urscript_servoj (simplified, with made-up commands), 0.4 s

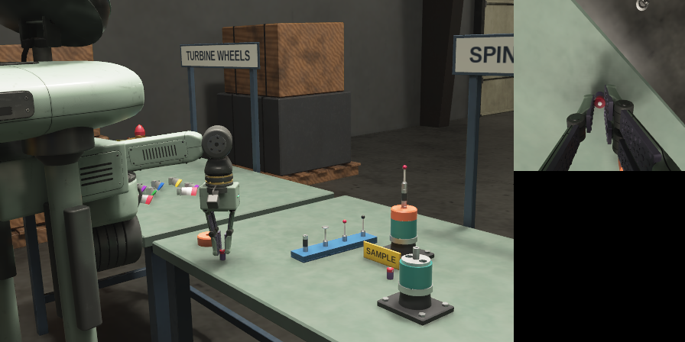R joints -79 97 78 122 77 96 100, 606 121 39, 0 0 -100, -59 81 0, 12. Torso joints 606. Base. Camera -276 -879 502, 69 69 -21, 70 -71 -3
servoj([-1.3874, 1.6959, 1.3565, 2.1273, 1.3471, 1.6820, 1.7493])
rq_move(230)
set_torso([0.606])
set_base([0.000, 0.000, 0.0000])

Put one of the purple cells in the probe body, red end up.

servoj([-1.2629, 1.7841, 1.2860, 2.1028, 1.2397, 1.6998, 1.5368])
rq_move(254)
set_base([0.000, 0.000, -0.0003])
